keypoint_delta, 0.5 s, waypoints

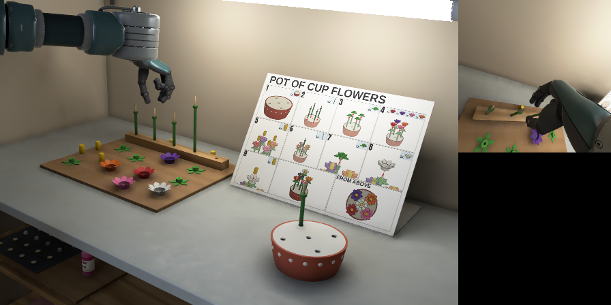R -195 383 1483, 0 100 -1, 85 1 52, 26, tips 15 26 124, 23 67 125, 7 68 125, -10 41 66, -22 39 59. Base. Camera 543, 1 34 94, 100 -3 0

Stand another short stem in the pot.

R498511508503501505495501500t500501500i500500500m500500500r500500500l500500500 B500500500
